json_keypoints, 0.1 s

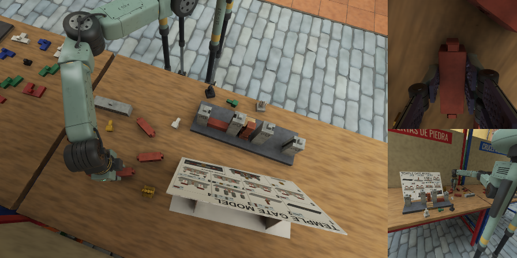R 860 15 36, 0 0 -100, -91 -42 0, 27. Base. Camera 891 274 761, -36 -8 -93, -34 94 5
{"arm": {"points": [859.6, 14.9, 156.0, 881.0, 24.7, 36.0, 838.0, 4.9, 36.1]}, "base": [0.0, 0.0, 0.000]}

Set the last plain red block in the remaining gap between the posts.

{"arm": {"points": [856.4, 27.9, 194.0, 872.4, 37.5, 74.0, 840.2, 18.0, 74.0]}, "base": [-0.2, 0.1, 0.000]}
